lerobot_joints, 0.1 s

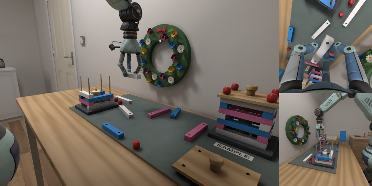R joints -2 24 93 0 56 3, 504 15 190, -2 0 -100, 100 -2 -2, 23, tips 0 -22 147, 14 11 145, -14 12 145. Torso joints 268. Base. Camera 53 -525 283, 67 70 -25, 73 -69 1
{"j1.pos": -1.7, "j2.pos": 24.2, "j3.pos": 92.6, "j4.pos": -0.2, "j5.pos": 56.4, "j6.pos": 3.2, "grip.pos": 16, "thumb_x.pos": 0.0, "thumb_y.pos": -22.1, "thumb_z.pos": 147.3, "index_x.pos": 13.9, "index_y.pos": 11.5, "index_z.pos": 144.9, "middle_x.pos": -13.7, "middle_y.pos": 11.5, "middle_z.pos": 144.6, "t1.pos": 268.4, "forward.pos": 0.0, "left.pos": 0.0, "turn_left.pos": 0.0}

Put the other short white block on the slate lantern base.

{"j1.pos": -7.4, "j2.pos": 24.1, "j3.pos": 92.6, "j4.pos": -0.5, "j5.pos": 56.7, "j6.pos": 8.2, "grip.pos": 6, "thumb_x.pos": 0.0, "thumb_y.pos": -13.4, "thumb_z.pos": 143.8, "index_x.pos": 11.5, "index_y.pos": 7.1, "index_z.pos": 143.1, "middle_x.pos": -11.1, "middle_y.pos": 7.1, "middle_z.pos": 142.8, "t1.pos": 268.4, "forward.pos": -0.1, "left.pos": -0.2, "turn_left.pos": 0.0}
